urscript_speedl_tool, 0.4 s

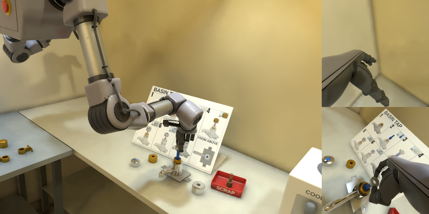R 120 553 998, 0 100 0, 6 0 100, 13, tips 15 26 108, 22 64 110, 5 44 63, -12 42 56, -28 39 52. L -390 244 1632, 44 87 23, 30 10 -95, 96, tips 15 12 123, 26 -105 124, 5 -106 125, -16 -106 122, -40 -102 103. Base. Camera 671, 3 36 93, 100 -8 0

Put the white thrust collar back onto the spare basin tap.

speedl(in_tool([-0.001, -0.006, 0.012, 0.00, 0.00, 0.00]), a=5) # right
rq_move(255) # right
set_thumb([0.000, 0.000, 0.000]) # right
set_index([0.000, 0.000, 0.000]) # right
set_middle([0.000, 0.000, 0.000]) # right
set_ring([0.000, 0.000, 0.000]) # right
set_little([0.000, 0.000, 0.000]) # right
speedl(in_tool([0.000, 0.000, 0.000, 0.00, 0.00, 0.00]), a=5) # left
rq_move(0) # left
set_thumb([0.000, 0.000, 0.000]) # left
set_index([0.000, 0.000, 0.000]) # left
set_middle([0.000, 0.000, 0.000]) # left
set_ring([0.000, 0.000, 0.000]) # left
set_little([0.000, 0.000, 0.000]) # left
set_base([0.000, 0.000, 0.000])
